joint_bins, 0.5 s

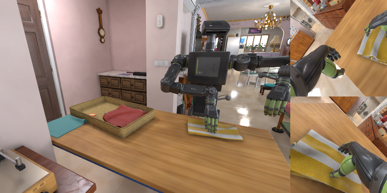R joints 63 6 -99 104 23 -86 94, 386 98 833, 1 3 -100, 98 18 2, 86, tips 15 -4 124, 21 98 126, 4 97 125, -13 98 121, -27 95 107. L joints 42 95 -49 126 83 -46 11, 387 347 986, -1 0 -100, -91 41 1, 40, tips 15 -19 124, 21 -75 125, 4 -74 125, -12 -75 121, -27 -77 109. Torso joints 446. Base. Camera 1286 94 1295, -84 -44 -31, -46 89 -1

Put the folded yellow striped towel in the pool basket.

125 128 126 125 125 131 129 229 128 128 128 128 128 128 128 128 128 128 128 128 128 128 128 128 128 128 128 128 128 128 108 128 128 128 128 128 128 128 128 128 128 128 128 128 128 128 128 128 128 128
